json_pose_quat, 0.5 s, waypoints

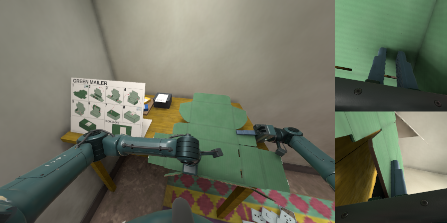R 524 -293 849, 7 99 -10, -38 12 92, 3. L 387 -75 796, 38 -24 -90, -91 10 -41, 17. Base. Camera 114 9 1244, 81 8 -58, 10 -100 0
{"right": {"position": [0.524, -0.293, 0.849], "rotation": [0.158, -0.119, 0.731, 0.653], "gripper": 0.003}, "left": {"position": [0.387, -0.075, 0.796], "rotation": [0.069, -0.634, 0.739, -0.218], "gripper": 0.017}, "base": [0.000, 0.000, 0.000]}

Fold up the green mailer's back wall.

{"right": {"position": [0.520, -0.293, 0.849], "rotation": [0.261, -0.224, 0.699, 0.627], "gripper": 0.000}, "left": {"position": [0.385, -0.056, 0.826], "rotation": [0.032, -0.676, 0.702, -0.223], "gripper": 0.014}, "base": [0.000, 0.000, 0.001]}
